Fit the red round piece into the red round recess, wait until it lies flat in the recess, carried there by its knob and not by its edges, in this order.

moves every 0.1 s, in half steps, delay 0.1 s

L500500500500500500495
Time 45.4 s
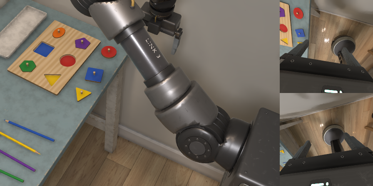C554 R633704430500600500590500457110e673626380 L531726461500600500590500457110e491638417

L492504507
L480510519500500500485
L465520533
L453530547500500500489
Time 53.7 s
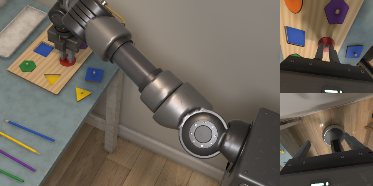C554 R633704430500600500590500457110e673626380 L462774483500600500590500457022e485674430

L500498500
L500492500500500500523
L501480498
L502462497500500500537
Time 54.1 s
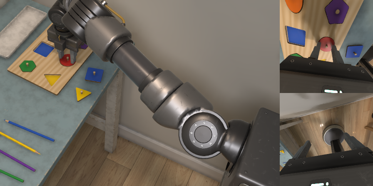C554 R633704430500600500590500457110e673626380 L462773483500600500590500457044e485673430

L506444490
L512430484500500500539
L515430474
L515438474500500500523
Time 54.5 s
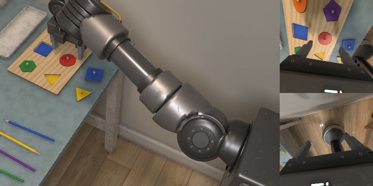C554 R633704430500600500590500457110e673626380 L463763481500600500590500457087e483667425

L513456477
L509472484
hold
hold
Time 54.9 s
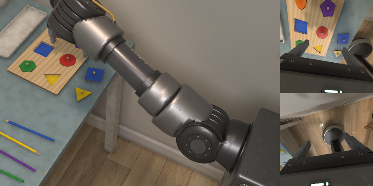C554 R633704430500600500590500457110e673626380 L465753476500600501590500457110e479661419

L501500498
hold
hold
hold
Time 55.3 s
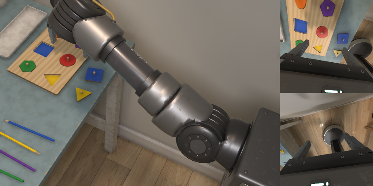C554 R633704430500600500590500457110e673626380 L465753476500600500590500457110e479660418

hold
hold
hold
hold
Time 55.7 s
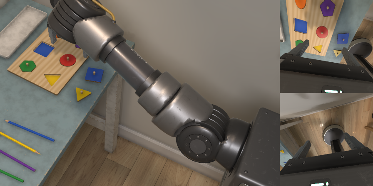C554 R633704430500600500590500457110e673626380 L465753476500600500590500457110e479660418

hold
hold
hold
hold
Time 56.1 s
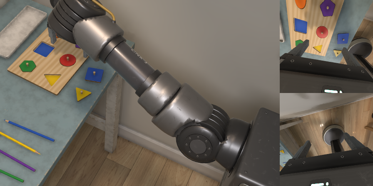C554 R633704430500600500590500457110e673626380 L465753476500600500590500457110e479660419

hold
hold
hold
hold
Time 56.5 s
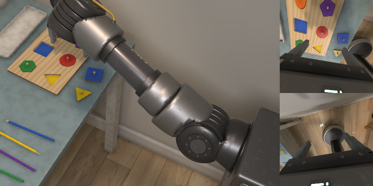C554 R633704430500600500590500457110e673626380 L465753476500600500590500457110e479660419

hold
hold
hold
hold
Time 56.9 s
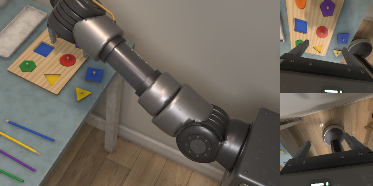C554 R633704430500600500590500457110e673626380 L465753476500600500590500457110e479660419

done
